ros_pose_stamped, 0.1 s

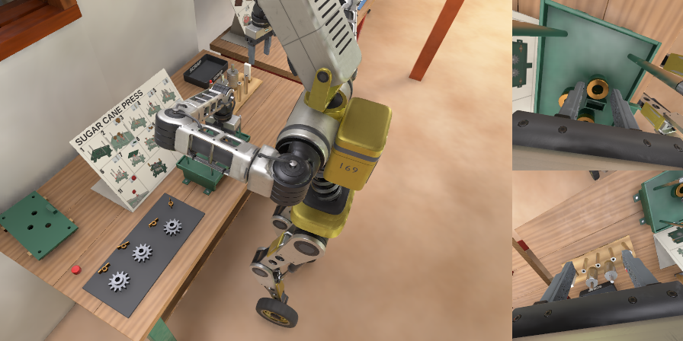R 342 -337 301, 0 0 -100, 30 95 0, 74. L 360 -71 105, 0 0 -100, -100 1 0, 42. Base. Camera -20 646 975, 20 -58 -79, -92 -38 5
right_pose: {position: {x: 0.3420, y: -0.3375, z: 0.3015}, orientation: {x: 0.150, y: 0.989, z: 0.001, w: 0.000}}
right_gripper: {position: 0.0739}
left_pose: {position: {x: 0.3595, y: -0.0714, z: 0.1054}, orientation: {x: 0.703, y: -0.711, z: 0.002, w: 0.002}}
left_gripper: {position: 0.0417}
base: {forward: 0.0000, left: 0.0000, turn_left: 0.000}

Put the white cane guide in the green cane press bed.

right_pose: {position: {x: 0.3489, y: -0.3487, z: 0.2985}, orientation: {x: 0.232, y: 0.973, z: 0.001, w: 0.000}}
right_gripper: {position: 0.0339}
left_pose: {position: {x: 0.3587, y: -0.0550, z: 0.1344}, orientation: {x: 0.703, y: -0.711, z: 0.002, w: 0.002}}
